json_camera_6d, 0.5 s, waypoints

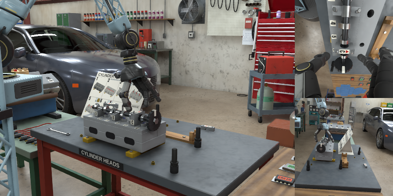R -42 28 1356, 16 98 9, 64 -17 75, 85, tips 0 -55 175, 30 109 169, 0 54 178, -30 110 168. Camera 524, 0 -98 -21
{"arm": {"position": [-0.042, 0.028, 1.356], "rotation": [-0.754, 0.058, 0.654, 0.638, -0.175, 0.750], "gripper": 0.085, "thumb": [0.000, -0.055, 0.175], "index": [0.030, 0.109, 0.169], "middle": [0.000, 0.054, 0.178], "ring": [-0.030, 0.110, 0.168]}}

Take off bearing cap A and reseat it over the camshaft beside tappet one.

{"arm": {"position": [-0.051, 0.023, 1.368], "rotation": [-0.789, 0.056, 0.612, 0.596, -0.173, 0.784], "gripper": 0.085, "thumb": [0.000, -0.058, 0.176], "index": [0.030, 0.124, 0.158], "middle": [0.000, 0.049, 0.178], "ring": [-0.030, 0.125, 0.157]}}
